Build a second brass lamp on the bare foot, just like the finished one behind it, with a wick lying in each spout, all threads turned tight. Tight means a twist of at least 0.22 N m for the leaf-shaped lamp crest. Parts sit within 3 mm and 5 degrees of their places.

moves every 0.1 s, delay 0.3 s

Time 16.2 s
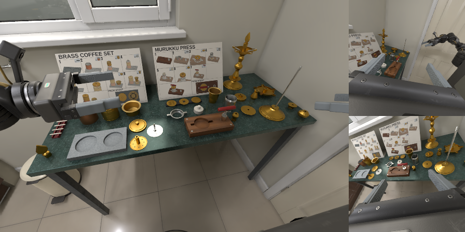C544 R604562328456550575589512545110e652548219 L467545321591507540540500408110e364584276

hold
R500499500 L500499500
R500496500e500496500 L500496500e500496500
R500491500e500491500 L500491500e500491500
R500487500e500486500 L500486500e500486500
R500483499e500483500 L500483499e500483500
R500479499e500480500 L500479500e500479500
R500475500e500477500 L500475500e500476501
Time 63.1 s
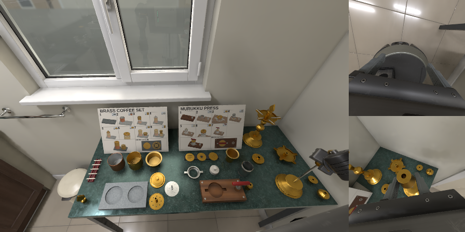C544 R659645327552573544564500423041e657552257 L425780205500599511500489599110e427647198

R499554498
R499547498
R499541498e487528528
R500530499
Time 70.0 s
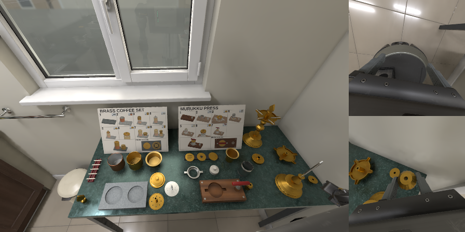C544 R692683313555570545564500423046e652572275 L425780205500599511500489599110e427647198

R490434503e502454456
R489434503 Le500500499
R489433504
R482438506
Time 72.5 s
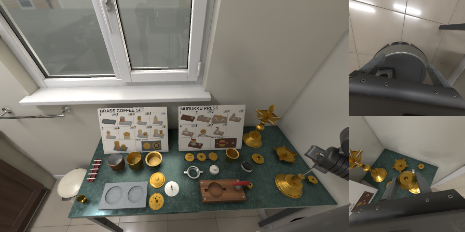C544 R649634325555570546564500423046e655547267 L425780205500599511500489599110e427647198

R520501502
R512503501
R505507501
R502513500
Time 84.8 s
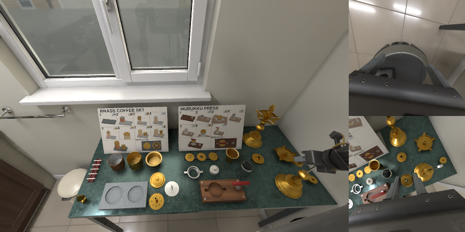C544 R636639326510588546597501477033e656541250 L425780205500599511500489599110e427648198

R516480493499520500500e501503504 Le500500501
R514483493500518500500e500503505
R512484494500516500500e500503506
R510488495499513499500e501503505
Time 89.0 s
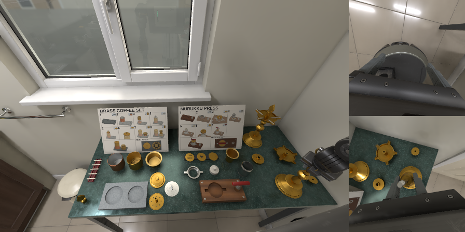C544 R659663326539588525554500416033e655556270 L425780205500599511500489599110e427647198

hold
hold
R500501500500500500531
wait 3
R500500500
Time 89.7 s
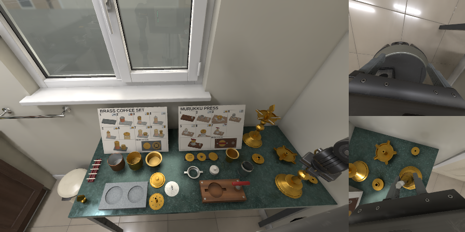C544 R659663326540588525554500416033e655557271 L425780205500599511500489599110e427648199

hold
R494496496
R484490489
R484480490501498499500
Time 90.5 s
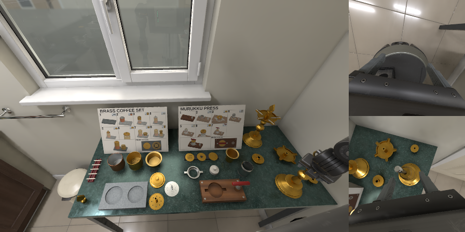C544 R654658323540588526555500417064e655553267 L425780205500599511500489599110e427648198

R557487522503492496500
R560497515503492497500
R561502506503492497500
R548516499504492496500
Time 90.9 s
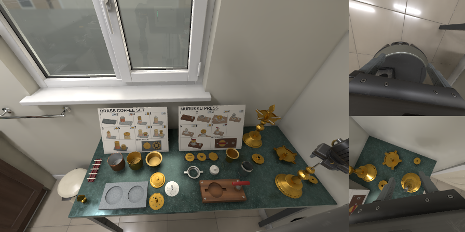C544 R667646330541585532562500422064e656547262 L426780205500599511500489599110e427648199

R527538495505491496500
R508556493504491496500
R501560492504492497500
R499556493504493497500
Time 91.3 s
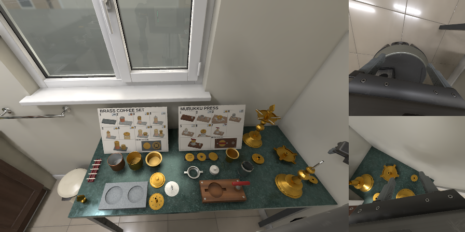C544 R690648333541582540570500429064e656547260 L425780205500599511500489599110e427647198

R499548493503494497500
R499539494502495498500
R499530495502496499500
R499521496
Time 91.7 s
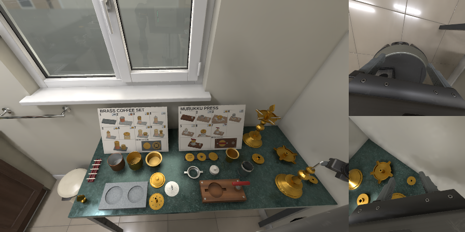C544 R692670331539578549578500438064e655559269 L425780205500599511500489599110e427647198

R499513497501499499500
R500506499
hold
hold
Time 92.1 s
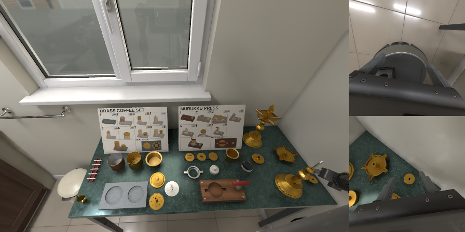C544 R692683329537576553582500442064e652571275 L425780205500599511500489599110e427647198

hold
R501510503500500500494
R503521506
R504530508
R505531508e484536514
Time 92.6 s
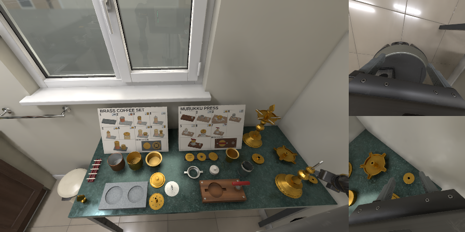C544 R692685329538575554582500442064e652573275 L425780205500599511500489599110e427647198

R504530507
R503525506
R501518502
R500512500
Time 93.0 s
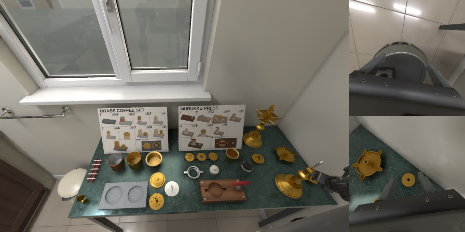C544 R694695331537576554582500443058e647584279 L425780205500599511500489599110e427647198

R500506499
hold
hold
hold
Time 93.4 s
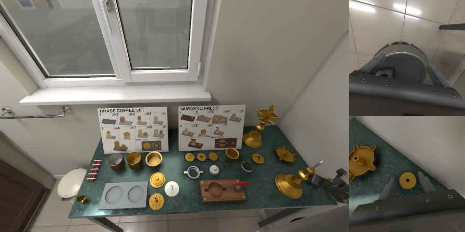C544 R695703333538576554582500443058e642595281 L425780205500599511500489599110e427647198

R500499500500500500460
R500499500500500500460
R500500500500500500460
R500500500500500500460
R500500500500500500460
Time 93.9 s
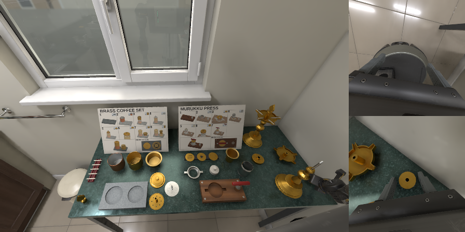C544 R695704333538576554582500442058e642596281 L425780205500599511500489599110e427648198

R500500500500500500490
R499492499500500500490
R498477497500500500490
R498460496
R497448495500501500500
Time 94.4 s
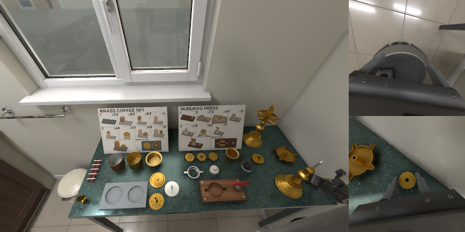C544 R695704333538575554582500442043e642596281 L425780205500599511500489599110e427648198

R498439496500503500500
R499433498500504500500
R500432499500504500500
R500430500500504500500
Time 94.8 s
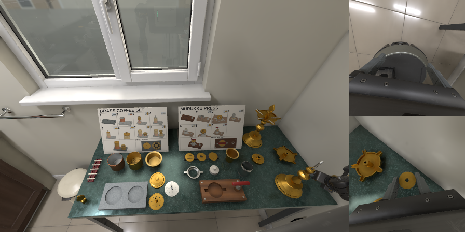C544 R693691331538575553581500442043e649579278 L425780205500599511500489599110e427647198

R501430500500504500500
R501431500500504501500e503459462
R500430500500505501500e500464463
R497431500500505500500e498469467
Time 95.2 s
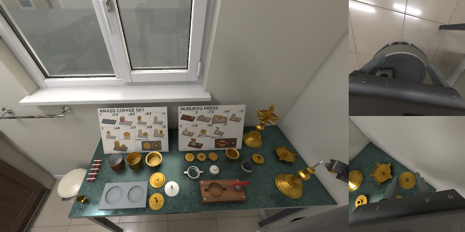C544 R693664331542575551578499437043e655555266 L425780205500599511500489599110e427647198

R484442497500505500500
R463460494500505500500
R445480491500505500500
R437493489500505500500
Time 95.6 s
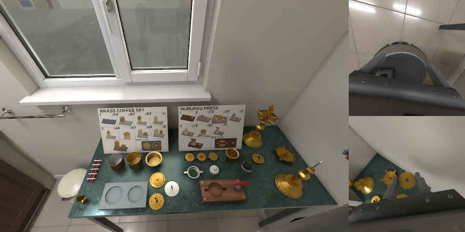C544 R693636331544576548574500432043e656540252 L425780205500599511500489599110e427647199

R437502490500504500500
R443510491500504500500
R453516492500504500500
R464519494
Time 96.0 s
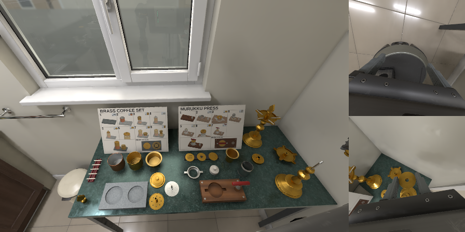C544 R674625327548575545569500427043e655534247 L425780205500599511500489599110e427648199

R476517496500502500500
R484512498
R491507498
hold
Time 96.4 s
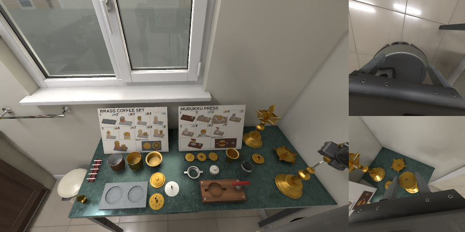C544 R655630324550575543565500424043e655539257 L425780205500599511500489599110e427648199

hold
hold
hold
hold
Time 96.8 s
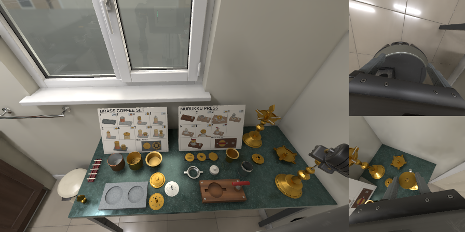C544 R650634323550575542564500424043e655543262 L425780205500599511500489599110e427648199

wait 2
R510500504500501500500
R520501508
R522502509
R517504507
R510506504
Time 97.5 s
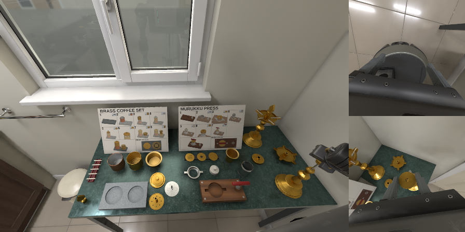C544 R654634325551575541564500423043e656542260 L425780205500599511500489599110e427648199

R504509501
R500515500
R499522500
R499529500
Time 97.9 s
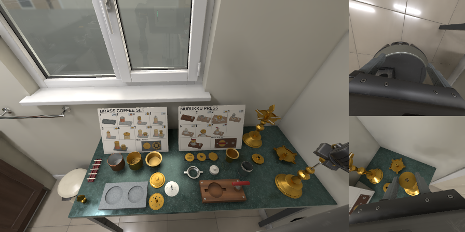C544 R659637327551575542564500423043e655542259 L425780205500599511500489599110e427648199

R500532500
R500528500
R499520500
R499510500
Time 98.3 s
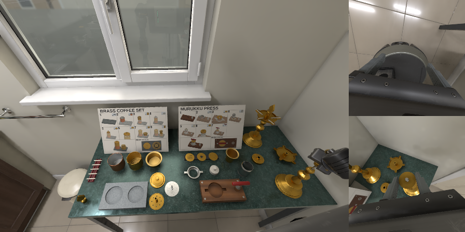C544 R659646327551575542564500423043e656546263 L425780205500599511500489599110e427648199

R500506499
R500502500500500501500
hold
hold
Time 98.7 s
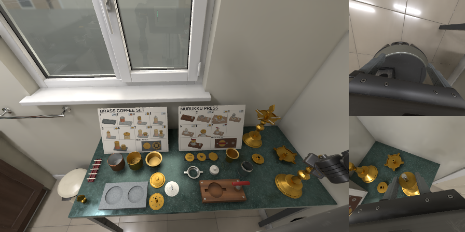C544 R659654327551575542564500423043e655551266 L425780205500599511500489599110e427648199

R500502500499500500517
hold
R500501500
hold
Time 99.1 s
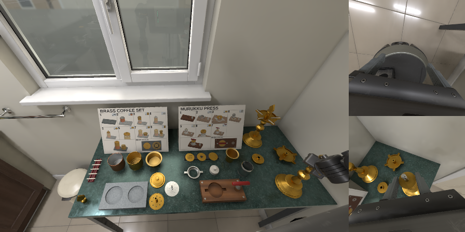C544 R659654327551575542564500423043e655551266 L425780205500599511500489599110e427648199

R498498498
R490494492
R482489485
R480487483
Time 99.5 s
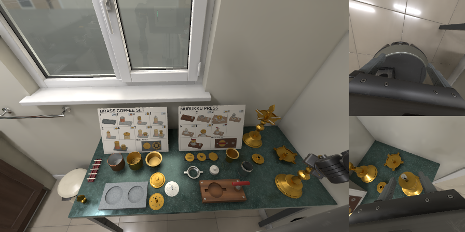C544 R659654327550576541564500423060e655551266 L425780205500599511500489599110e427648199

R482489485
R488493490
R493497494
hold
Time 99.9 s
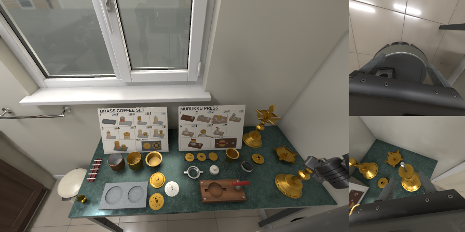C544 R652650321550576541564500423060e655549265 L425780205500599511500489599110e427648199

hold
R500499500
hold
hold
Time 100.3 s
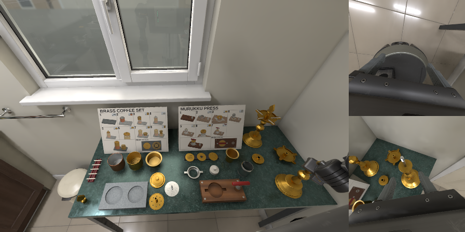C544 R650649319550576541564500423060e655548265 L425780205500599511500489599110e427648199

B503500505
B512500519
R499501502 B523501536
R498501505500500500500 L499500501 B528501544
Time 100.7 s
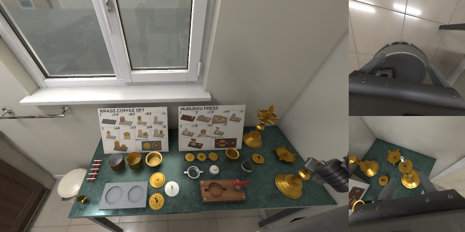C544 R650649319550576541564500423060e656548265 L425780205500599511500489599110e427648199

B525501537
B514500520
hold
R503498490 L501500496
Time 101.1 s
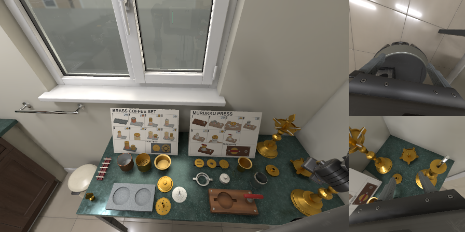C544 R649649319550576542564500423060e656548261 L425780204500599511500489599110e427648198

hold
hold
hold
hold
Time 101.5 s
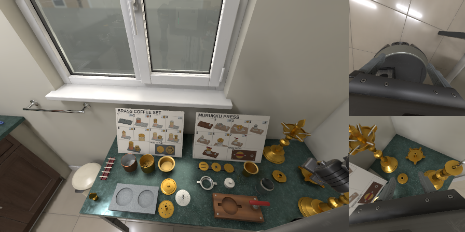C544 R650649320550575542564501423060e655548267 L425780206500599512500488599110e426648201

R500499499
hold
hold
hold
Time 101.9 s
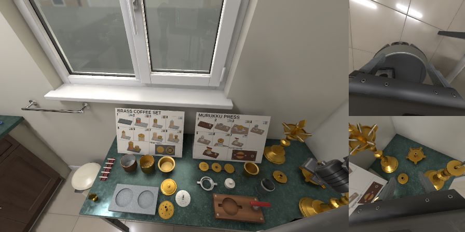C544 R650649318550576541564500423060e656548263 L426780204500599511500489599110e427648198

R510508506499501501482
R522516509499503502500
R534524512498504502500
R542529514497504503500
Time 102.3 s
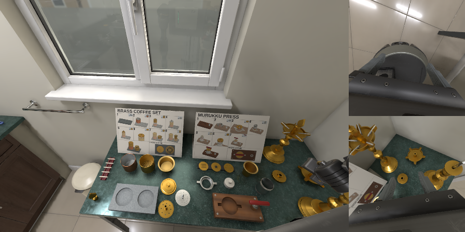C544 R650649319550576542564500423060e655548264 L425780205500599511500489599110e427648199

R546533517497505504500
R547533518498505504500
R546533518498505504500
R544531516497505503500
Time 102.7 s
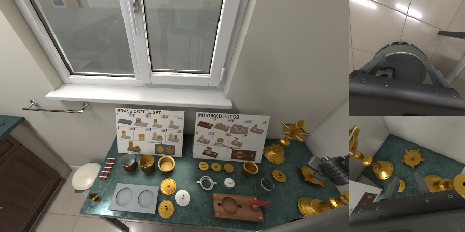C544 R665659325550579536559500419042e655551267 L425780205500599511500489599110e427648199

R539528514498505503500
R534525513498504503500
R528520511499503502500
R521515508499502502500
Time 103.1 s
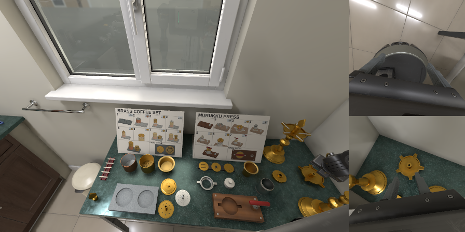C544 R683673332548583530553500415042e654561273 L425780205500599511500489599110e427648199

R515510505499502501500
R509505503
R503502502
hold
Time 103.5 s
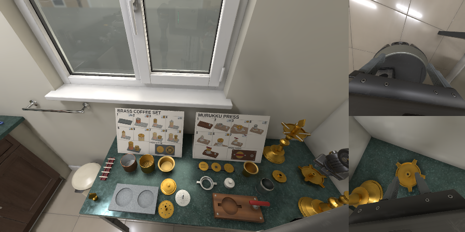C544 R694681335546585526550500413042e651572279 L425780205500599511500489599110e427648199

hold
R502511502
R505523504
R506532506
R507532506
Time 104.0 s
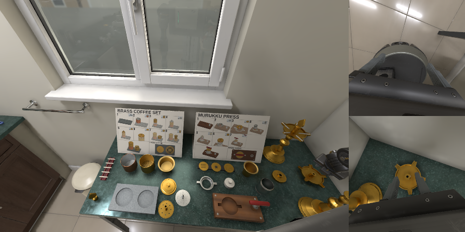C544 R696682336546585526549500413042e649576281 L425780205500599511500489599110e427648199

R506530505
R504526504
R502519502
R500513500
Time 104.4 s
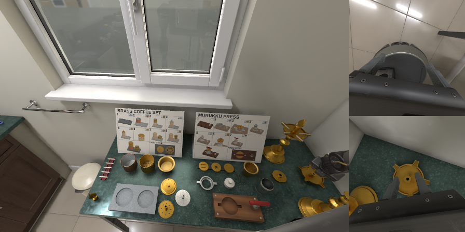C544 R698693338546585526549500413042e644586285 L425780205500599511500489599110e427648199

R500507500
R500503500501500500500
hold
R500499500
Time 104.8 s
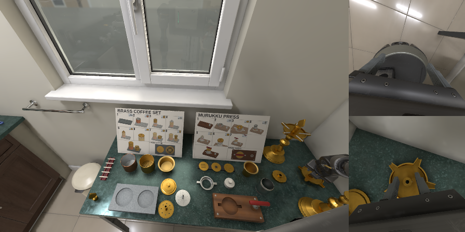C544 R700701339546585526549500413042e637597289 L425780205500599511500489599110e427648199

hold
hold
hold
hold
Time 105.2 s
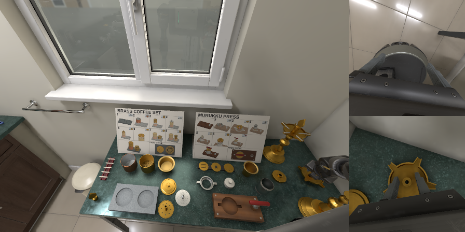C544 R699702340546585526549500413042e637598289 L425780205500599511500489599110e427648199

hold
R501500500
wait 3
R500500500500500500460
R500500500500500500460
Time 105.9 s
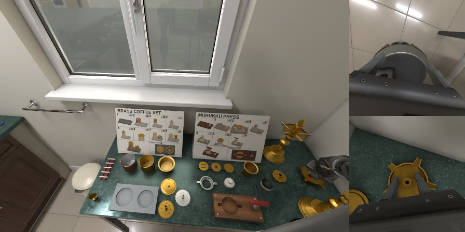C544 R700702340546585526549500413042e637599289 L425780205500599511500489599110e427648199

R500500500500500500460
R499500500500500500460
hold
hold
R499492499
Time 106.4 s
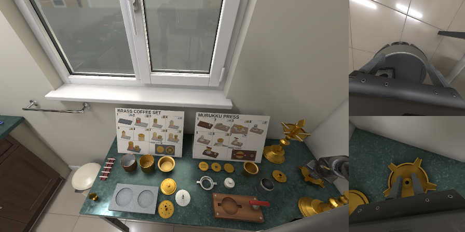C544 R700702340546585526549501413022e636599289 L425780205500599511500489599110e427648199

R497478498
R496461496500501500500
R491448492500502500500
R486442487500502500500
R482439483500503500500
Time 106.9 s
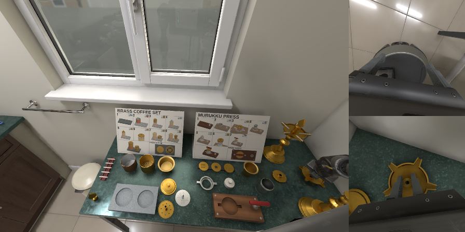C544 R699699339546585526549500413022e640594287 L425780205500599511500489599110e427648199

R480439480500504500500
R480440479500505500500
R480439479500505500500
R480439479500504500500e507459468
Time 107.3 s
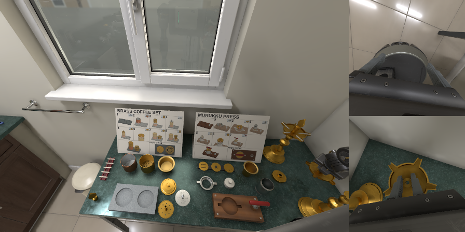C544 R694678334547585524546500411022e651570278 L425780205500599511500489599110e427648199

R480438479500504500500e504463467
R479439479500505500500
R479440478500505500500
R479441478500505500500
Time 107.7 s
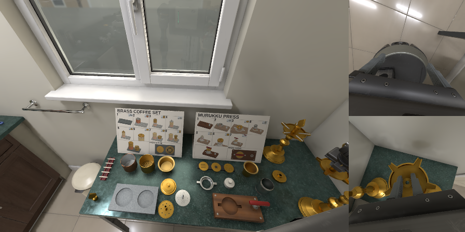C544 R685654326549585521541499409022e655550267 L425780205500599511500489599110e427648199

R474453473500505500500
R465474465500504500500
R462497461500504500500
R466512465500504500500
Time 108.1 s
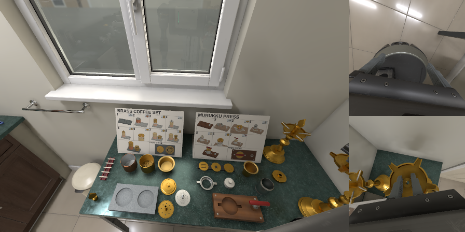C544 R676628316550585518534500406022e655535252 L425780205500599511500489599110e427648199

R473518472500503500500
R479517479500502500500
R485512485499502500500
R490506491
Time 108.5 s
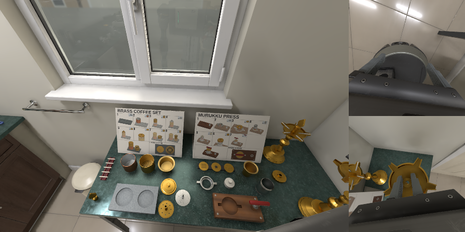C544 R663626303551585516530500404022e654531251 L425780205500599511500489599110e427648199

R494502495
hold
hold
hold
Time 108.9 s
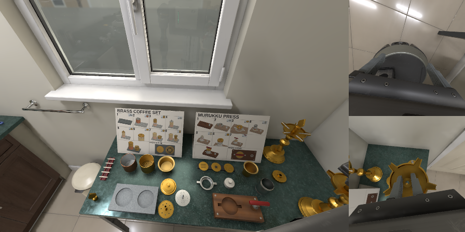C544 R657632297551585514527499404022e654534254 L425780205500599511500489599110e427648199

hold
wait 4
R512499499501500500500
R524499499
R532498497e498492475
